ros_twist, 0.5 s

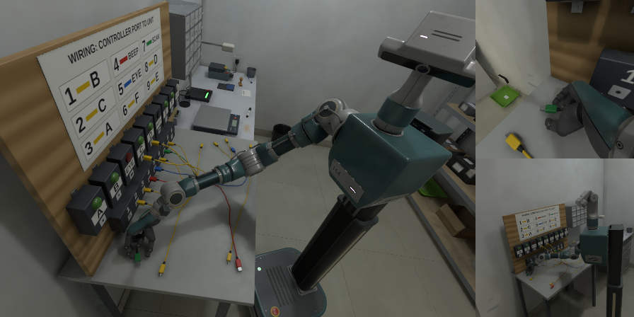R 704 -67 796, 9 59 -80, 99 -13 1, 19, tips 15 23 124, 15 70 125, 7 44 75, -10 40 66, -21 39 59. Base. Camera 610 337 1562, -32 -69 -65, -94 30 15

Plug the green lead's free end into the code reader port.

twist: {linear: {x: -0.022, y: -0.002, z: 0.000}, angular: {x: 0.00, y: 0.00, z: 0.21}}
gripper: {position: 0.018}
thumb: {thumb_x: 0.000, thumb_y: 0.000, thumb_z: 0.000}
index: {index_x: 0.000, index_y: 0.000, index_z: 0.000}
middle: {middle_x: 0.000, middle_y: 0.000, middle_z: 0.000}
ring: {ring_x: 0.000, ring_y: 0.000, ring_z: 0.000}
little: {little_x: 0.000, little_y: 0.000, little_z: 0.000}
cmd_vel: {linear: {x: 0.000, y: 0.000}, angular: {z: 0.000}}
